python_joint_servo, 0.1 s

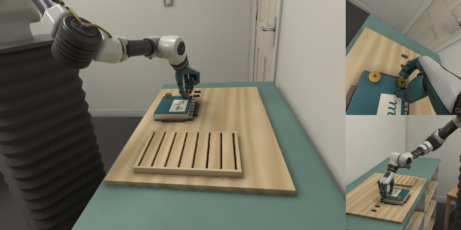R joints -16 50 102 51 -44 -5, 383 -439 65, 0 0 -100, 98 22 0, 31, tips 15 24 124, 23 70 125, 6 70 125, -10 41 66, -21 40 59. Torso joints 449. Base. Camera -333 -1018 404, 67 61 -43, 64 -76 -9
arm.servo_j([-0.288, 0.880, 1.779, 0.886, -0.774, -0.083])
arm.gripper.move(0.031)
arm.move_thumb(0.015, 0.024, 0.124)
arm.move_index(0.023, 0.070, 0.125)
arm.move_middle(0.006, 0.070, 0.125)
arm.move_ring(-0.010, 0.041, 0.066)
arm.move_little(-0.021, 0.040, 0.059)
torso.move(0.449)
base.move(0.000, 0.000, 0.000)

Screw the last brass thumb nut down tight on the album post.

arm.servo_j([-0.200, 0.929, 1.683, 1.249, -0.873, -0.588])
arm.move_ring(-0.010, 0.040, 0.066)
arm.move_little(-0.021, 0.039, 0.060)
